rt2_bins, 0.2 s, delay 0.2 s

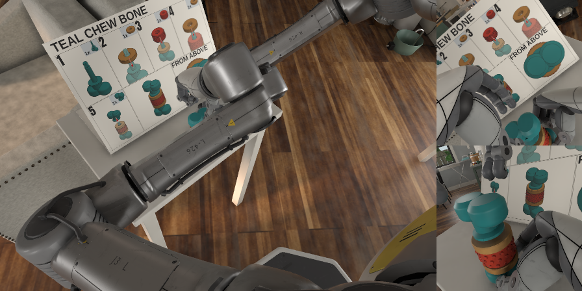R 570 80 19, -35 66 -67, 88 47 0, 12, tips 15 30 134, 16 68 135, 7 48 67, -11 46 60. L 568 83 155, 0 0 -100, -99 -11 0, 46, tips 13 -20 134, 26 -82 136, 7 -82 136, -11 -43 71. Base. Camera 179 313 691, 43 -33 -84, -53 -84 6

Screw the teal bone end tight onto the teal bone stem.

0 128 128 128 128 128 128 255 128 128 128 128 128 128 128 128 128 128 128 128 128 128 118 128 128 129 173 128 126 128 128 131 128 128 130 128 128 128 128 128 128 128
